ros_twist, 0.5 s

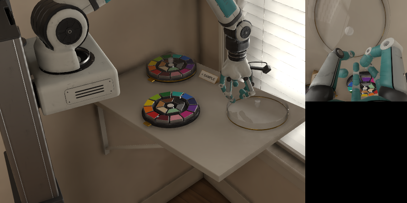R 622 100 68, -1 0 -100, -99 12 1, 24, tips 0 -20 147, 26 -9 108, 12 16 147, -12 16 147, -25 -9 108. Base. Camera -103 -1139 956, 27 80 -53, 93 -37 -8

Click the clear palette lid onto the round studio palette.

twist: {linear: {x: 0.111, y: -0.066, z: 0.008}, angular: {x: 0.01, y: 0.00, z: -0.02}}
gripper: {position: 0.024}
thumb: {thumb_x: 0.000, thumb_y: 0.000, thumb_z: 0.000}
index: {index_x: 0.000, index_y: 0.000, index_z: 0.000}
middle: {middle_x: 0.000, middle_y: 0.000, middle_z: 0.000}
ring: {ring_x: 0.000, ring_y: 0.000, ring_z: 0.000}
little: {little_x: 0.000, little_y: 0.000, little_z: 0.000}
cmd_vel: {linear: {x: 0.000, y: 0.000}, angular: {z: 0.000}}
